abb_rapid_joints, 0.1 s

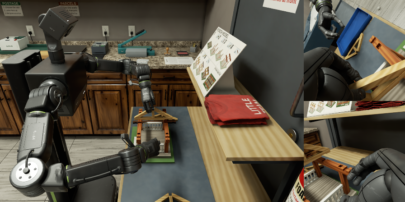R joints 14 69 -18 104 125 -49 -6, 468 -249 221, -17 77 -62, 94 32 14, 24, tips 13 21 105, 19 58 106, 5 58 105, -8 34 56, -18 33 50. L joints 71 32 -68 112 76 -68 -19, 468 -14 242, 26 1 -97, -1 100 0, 7, tips 12 -30 104, 18 -49 106, 4 -50 105, -8 -34 56, -18 -33 50. Torso joints 691. Base. Camera 481 -918 812, 0 87 -50, 100 0 0
T_ROB_R: MoveAbsJ [13.9,69.1,-18.2,104.2,124.8,-48.6,-6.2], vmax, fine, tool0;
T_ROB_R: g_MoveTo 24.3;
T_ROB_R: Set_thumb [12.6,20.8,104.7];
T_ROB_R: Set_index [19.4,57.6,105.6];
T_ROB_R: Set_middle [5.4,57.7,105.3];
T_ROB_R: Set_ring [-8.3,33.5,55.7];
T_ROB_R: Set_little [-18.0,32.7,50.4];
T_ROB_L: MoveAbsJ [71.3,31.6,-67.9,111.9,75.7,-67.6,-18.8], vmax, fine, tool0;
T_ROB_L: g_MoveTo 7.4;
T_ROB_L: Set_thumb [12.4,-29.6,104.3];
T_ROB_L: Set_index [18.1,-49.0,106.5];
T_ROB_L: Set_middle [4.0,-50.2,104.6];
T_ROB_L: Set_ring [-8.1,-33.9,55.7];
T_ROB_L: Set_little [-17.9,-32.7,50.5];
Set_torso [691.4];
Set_base [0.0,0.0,0.0];

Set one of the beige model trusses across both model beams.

T_ROB_R: MoveAbsJ [10.8,70.3,-14.6,102.3,129.1,-53.7,-20.9], vmax, fine, tool0;
T_ROB_R: g_MoveTo 24.2;
T_ROB_R: Set_thumb [12.3,20.4,104.7];
T_ROB_R: Set_index [18.6,57.7,105.2];
T_ROB_R: Set_middle [5.4,57.6,105.3];
T_ROB_R: Set_ring [-8.9,33.4,55.2];
T_ROB_R: Set_little [-17.6,32.8,49.9];
T_ROB_L: MoveAbsJ [71.3,31.6,-67.9,111.9,75.7,-67.5,-18.8], vmax, fine, tool0;
T_ROB_L: g_MoveTo 0.0;
T_ROB_L: Set_thumb [13.2,-43.2,99.3];
T_ROB_L: Set_index [17.6,-41.6,104.0];
T_ROB_L: Set_middle [3.7,-44.0,102.5];
T_ROB_L: Set_ring [-8.2,-33.4,55.1];
T_ROB_L: Set_little [-17.5,-32.8,50.0];
